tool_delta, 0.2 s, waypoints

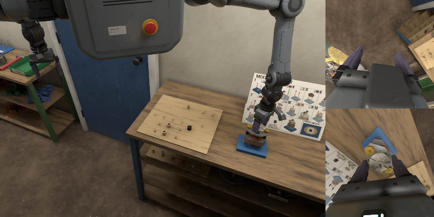R 470 833 816, 0 100 0, -78 0 -62, 67. L -564 611 971, 0 100 0, 98 0 22, 94. Base. Camera 995, -1 66 76, 100 1 0

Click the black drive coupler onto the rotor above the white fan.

R499501483 L500500500 B500500500
